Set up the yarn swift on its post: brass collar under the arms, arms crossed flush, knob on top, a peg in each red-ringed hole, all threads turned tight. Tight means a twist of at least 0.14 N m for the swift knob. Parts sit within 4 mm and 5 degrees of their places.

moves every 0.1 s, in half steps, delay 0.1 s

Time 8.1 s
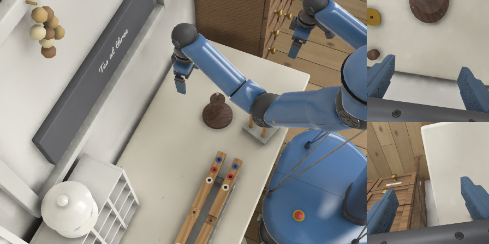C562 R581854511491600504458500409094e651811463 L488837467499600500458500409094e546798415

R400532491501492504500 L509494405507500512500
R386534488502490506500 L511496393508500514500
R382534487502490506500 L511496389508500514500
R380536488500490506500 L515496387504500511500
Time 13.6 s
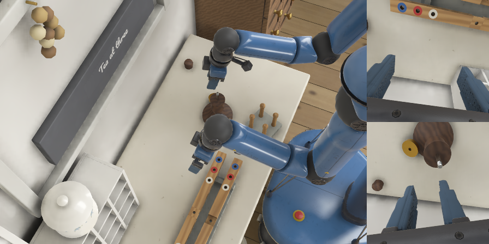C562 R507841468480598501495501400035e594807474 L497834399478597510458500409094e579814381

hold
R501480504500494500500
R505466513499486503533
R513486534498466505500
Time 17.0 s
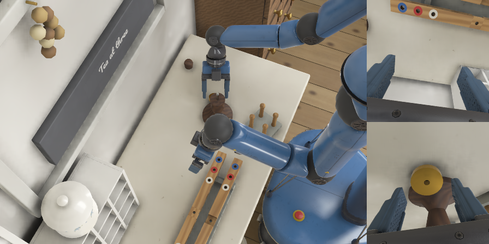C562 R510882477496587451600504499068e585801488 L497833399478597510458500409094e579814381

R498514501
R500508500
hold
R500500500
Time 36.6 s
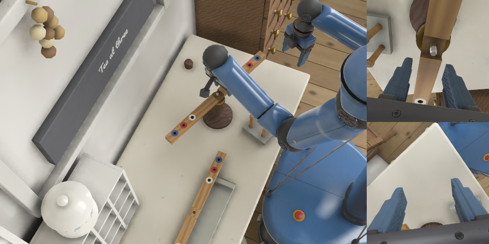C562 R578854498492599494558500418068e653811466 L518850468514598514430500571046e564809403

L479466427508492505500
L471498402507490506500
L471522389501488502500
L472534387494488496500
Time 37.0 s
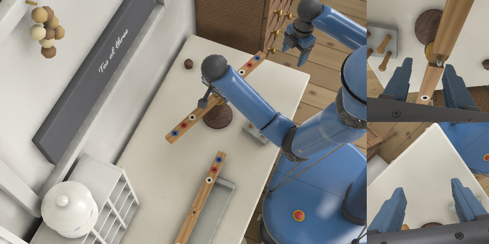C562 R578854498492599494558500418068e653811466 L514842453509598520426493567046e567812394

L473540388493488494500
L473540388494488496500
L472540387496488495500
L472540387496488495500
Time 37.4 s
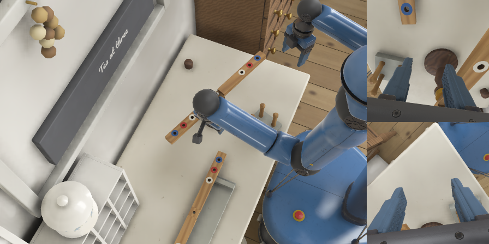C562 R578854498492599494558500418068e653811466 L508850428510598518420497559046e572813386

L470540387497488497500
L468540388498488501500
L470540387498488501500
L472540391498488501500
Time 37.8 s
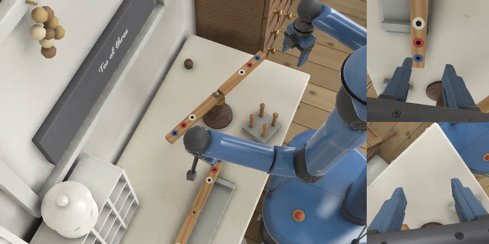C562 R578854498492599494558500418068e653811466 L501859403511598518414500552046e573814381

L472542397498488501500
L473544407498490501500
L482542436498494501500
L491538465498496501500
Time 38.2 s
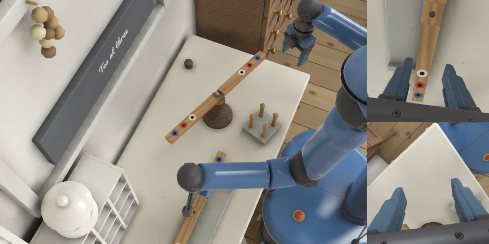C562 R578854498492599494558500418068e653811466 L495868381509598519410500544046e569813378

L496522484
hold
hold
L500500500
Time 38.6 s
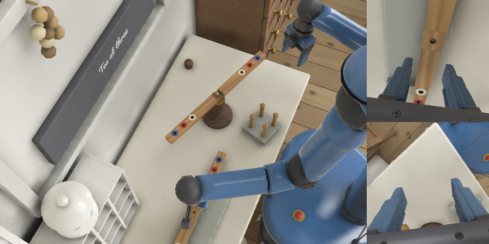C562 R578854498492599494558500418068e653811466 L494873376509598518410500543046e568813377

L500502500
L500510500
L500520500
L500530500
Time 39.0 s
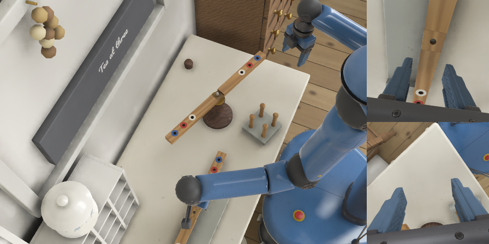C562 R578854498492599494558500418068e653811466 L494874376509598518410500543046e568813377

L500534500
L500528500
L500518500
L500510500
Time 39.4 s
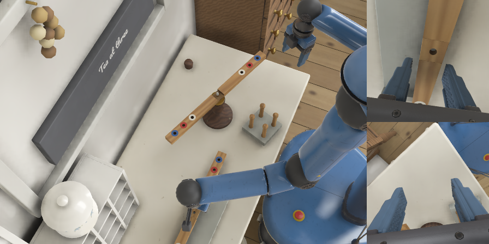C562 R578854498492599494558500418068e653811466 L494880376509598518410500543046e568813377

L500502500
hold
L500498500500500500473
L500500500
hold
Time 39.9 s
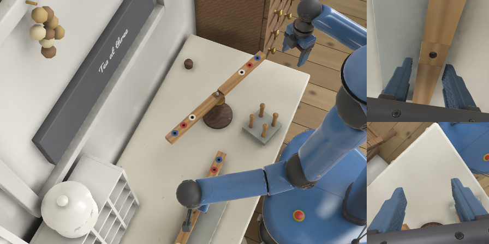C562 R578854498492599494558500418068e653811466 L494881376509598518410500543046e568813377

hold
hold
hold
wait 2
L500476500
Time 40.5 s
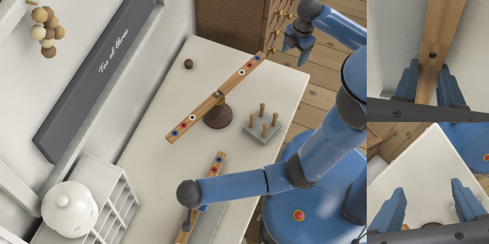C562 R578854498492599494558500418068e653811466 L494882376509598518410500543029e567813377

L500450500
L501428502500498500500
L502414506500498500500
L499406515500494506500
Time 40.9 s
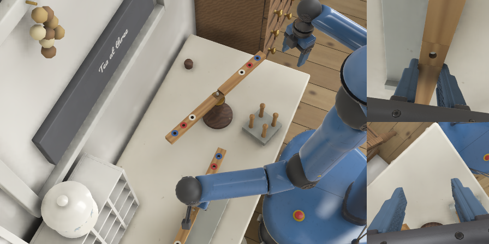C562 R578854498492600494558500418068e653811466 L494872377508598518409500542029e569813377

L499404526501490513500
L502408544501484515500
L503416563503476514500
L507436585507466506500
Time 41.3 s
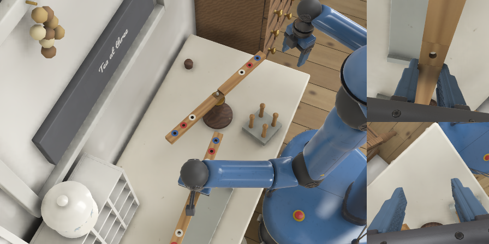C562 R578854498492600494558500418068e653811466 L494852382499598519406492534029e572814378

L511456603507460497500
L513474608507458491500
L513486608507456489500
L513492608501456487500
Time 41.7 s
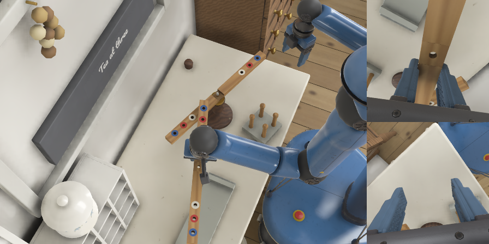C562 R578854498492600494558500418068e653811466 L496841403493598521400491505029e574814381

L516492609499456485500
L514490610499456492500
L511492609501456497500
L511492609502456499500
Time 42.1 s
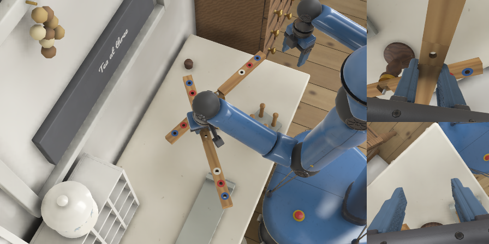C562 R578854498492600494558500418068e653811466 L500839427494598518404499471029e570813386

L511494607502456499500
L510502605500458500500
L512512598500462500500
L507524570500472500500
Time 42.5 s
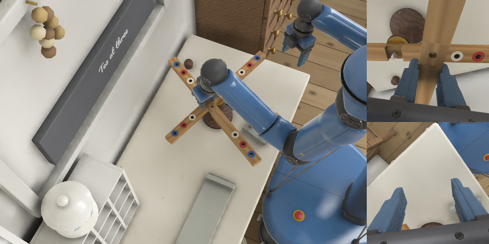C562 R578854498492600494558500418068e653811466 L502838451488598516420500440029e567811395

L503532537502484499500
L501524515
hold
hold
